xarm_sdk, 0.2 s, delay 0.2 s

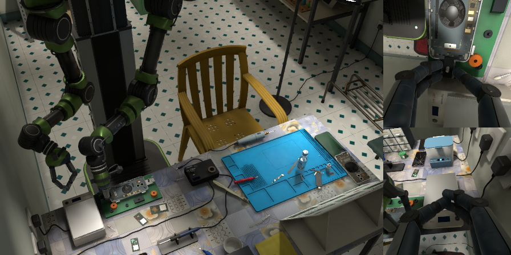R 451 -338 157, 82 0 -58, 0 -100 0, 0, tips 0 -2 140, 12 1 144, -12 1 144. L 460 -209 60, -10 0 -100, 100 0 -10, 17, tips 0 18 146, 12 -16 147, -12 -16 147. Base. Camera 1450 -313 1398, -63 31 -72, 42 91 1
right.set_servo_cartesian([450.5, -337.5, 157.0, 179.9, -54.8, -0.1])
right.set_gripper_position(0)
right.move_thumb(0.0, -2.3, 140.1)
right.move_index(11.5, 0.6, 144.2)
right.move_middle(-11.5, 0.6, 144.2)
left.set_servo_cartesian([460.2, -209.4, 59.9, -174.5, -0.3, 89.8])
left.set_gripper_position(112)
left.move_thumb(0.0, 18.0, 145.7)
left.move_index(11.5, -15.8, 146.8)
left.move_middle(-11.5, -15.5, 146.7)
base.move(0.0, 0.0, 0.0)

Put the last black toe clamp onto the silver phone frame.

right.set_servo_cartesian([450.6, -337.5, 156.8, 179.8, -54.7, 0.0])
right.move_thumb(0.0, 1.6, 137.9)
right.move_index(11.5, -2.6, 142.4)
right.move_middle(-11.5, -3.6, 142.4)
left.set_servo_cartesian([460.2, -218.3, 81.8, -174.5, -0.2, 89.8])
left.set_gripper_position(110)
left.move_thumb(0.0, 17.6, 145.6)
left.move_index(11.5, -15.7, 147.1)
left.move_middle(-11.5, -15.9, 146.8)
